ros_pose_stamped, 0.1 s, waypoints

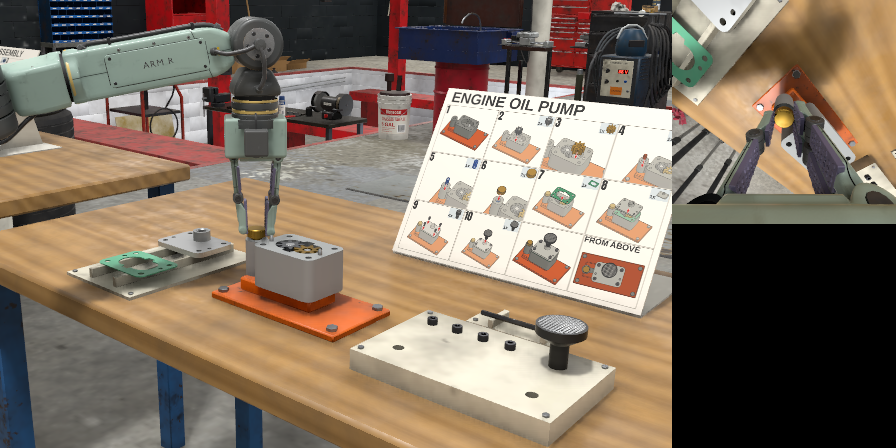R 686 323 109, 0 -1 -100, 96 -29 0, 24. Base. Camera 334 -716 420, 40 87 -28, 91 -41 1
pose: {position: {x: 0.6865, y: 0.3232, z: 0.1094}, orientation: {x: 0.804, y: 0.595, z: -0.004, w: 0.001}}
gripper: {position: 0.0236}
base: {forward: 0.0000, left: 0.0000, turn_left: 0.000}

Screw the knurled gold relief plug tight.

pose: {position: {x: 0.6865, y: 0.3226, z: 0.1099}, orientation: {x: 0.927, y: 0.375, z: 0.000, w: 0.005}}
gripper: {position: 0.0142}
base: {forward: 0.0003, left: 0.0004, turn_left: 0.000}
